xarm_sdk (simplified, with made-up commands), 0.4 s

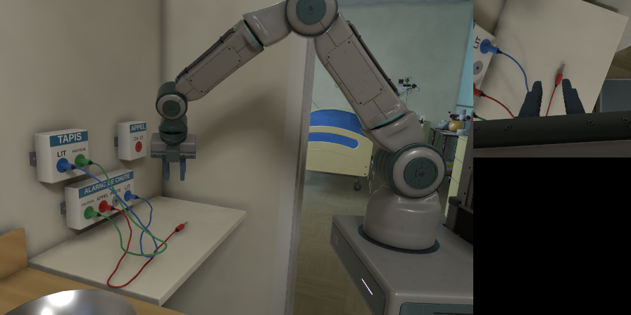R 585 -183 166, 4 -42 -91, -100 -9 0, 29. Base. Camera 436 711 408, -2 -98 -20, -100 1 5
arm.set_servo_cartesian([585.3, -183.1, 165.8, 179.9, -25.0, -84.8])
arm.set_gripper_position(220)
base.move(0.0, 0.0, 0.0)

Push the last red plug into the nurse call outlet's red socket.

arm.set_servo_cartesian([575.3, -192.9, 82.8, 179.9, -24.9, -101.4])
base.move(-0.1, 0.0, 0.0)
